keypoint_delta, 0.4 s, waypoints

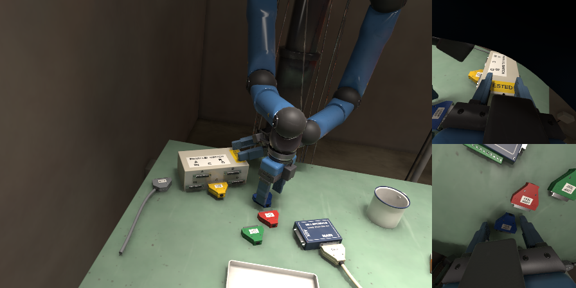R 202 549 676, -3 100 2, -69 0 -72, 68. L 117 493 794, -94 23 -24, -25 0 97, 50. Camera 584, 5 51 86, 100 -10 0

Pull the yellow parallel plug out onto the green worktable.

R443478512510504463486493492 L499507501504512501503513501
